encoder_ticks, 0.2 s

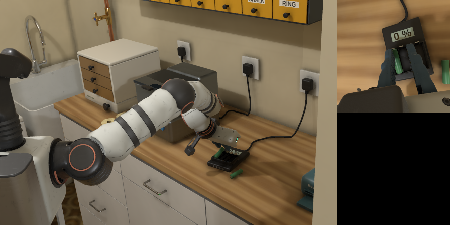R joints -44 128 75 -75 23 -134, 524 -469 64, 52 -34 -79, -56 -83 0, 24. Torso joints 766. Camera -808 -490 809, 90 12 -42, 9 -99 -9
1549,3510,2904,1190,2309,528,24,766

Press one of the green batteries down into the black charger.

1538,3509,2894,1201,2301,517,24,766
